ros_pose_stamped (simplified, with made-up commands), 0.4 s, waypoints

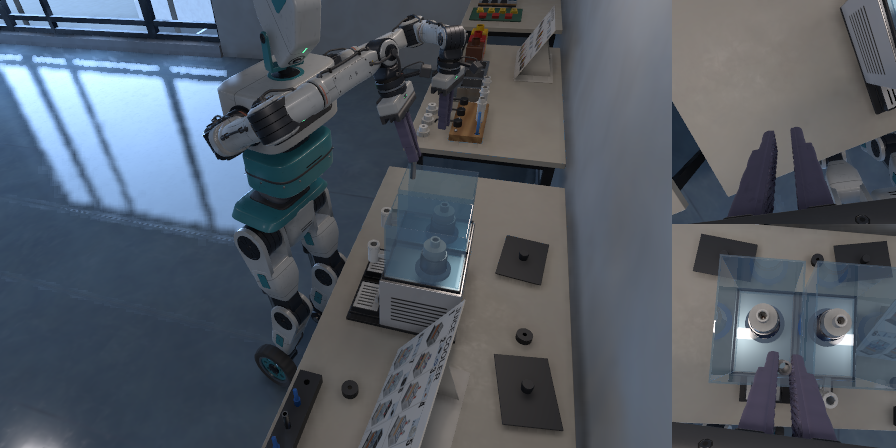R 479 -27 1181, 32 6 -94, 18 -98 0, 13. L 420 300 1100, 0 0 -100, 0 -100 0, 16. Base. Camera 922 -961 1809, -47 62 -63, 83 56 -6
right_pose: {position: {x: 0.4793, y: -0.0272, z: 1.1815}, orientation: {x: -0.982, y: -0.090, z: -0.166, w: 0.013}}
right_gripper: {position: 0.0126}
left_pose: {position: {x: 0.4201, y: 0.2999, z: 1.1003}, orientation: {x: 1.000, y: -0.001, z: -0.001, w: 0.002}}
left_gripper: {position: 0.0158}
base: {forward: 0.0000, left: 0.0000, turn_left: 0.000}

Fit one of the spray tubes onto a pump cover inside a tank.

right_pose: {position: {x: 0.5380, y: 0.0205, z: 1.1245}, orientation: {x: -0.974, y: -0.143, z: -0.172, w: 0.023}}
right_gripper: {position: 0.0000}
left_pose: {position: {x: 0.4201, y: 0.2997, z: 1.1000}, orientation: {x: 1.000, y: -0.001, z: -0.002, w: 0.002}}
base: {forward: 0.0002, left: 0.0000, turn_left: 0.000}
